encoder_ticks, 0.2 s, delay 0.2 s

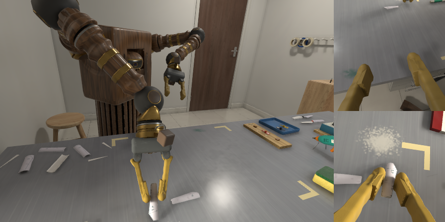R joints 119 45 21 89 -111 -45 -73, 553 -505 39, 35 -45 -82, -79 -62 0, 15. L joints 105 17 66 120 30 36 101, 417 -114 148, 41 -71 -58, -73 -63 26, 55. Torso joints 305. Camera 693 -744 344, -41 83 -37, 89 46 4
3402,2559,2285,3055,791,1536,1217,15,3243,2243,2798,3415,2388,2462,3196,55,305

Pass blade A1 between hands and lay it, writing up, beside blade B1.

3373,2554,2288,3061,756,1543,1261,13,3243,2243,2798,3415,2388,2462,3195,55,305
